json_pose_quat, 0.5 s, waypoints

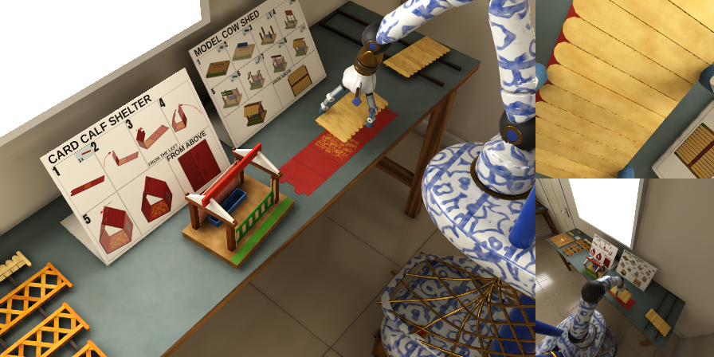R 500 47 97, 21 3 -98, 98 2 21, 134, tips 0 -77 147, 64 38 148, -63 38 148. Base. Camera -174 1122 1207, 44 -49 -75, -74 -67 0
{"arm": {"position": [0.500, 0.047, 0.097], "rotation": [0.066, 0.695, 0.711, 0.084], "gripper": 0.134, "thumb": [0.000, -0.077, 0.147], "index": [0.064, 0.038, 0.148], "middle": [-0.063, 0.038, 0.148]}, "base": [0.000, 0.000, 0.000]}

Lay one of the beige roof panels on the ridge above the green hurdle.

{"arm": {"position": [0.481, 0.178, 0.151], "rotation": [0.085, 0.663, 0.720, 0.188], "gripper": 0.119, "thumb": [0.000, -0.072, 0.148], "index": [0.063, 0.034, 0.149], "middle": [-0.062, 0.035, 0.148]}}
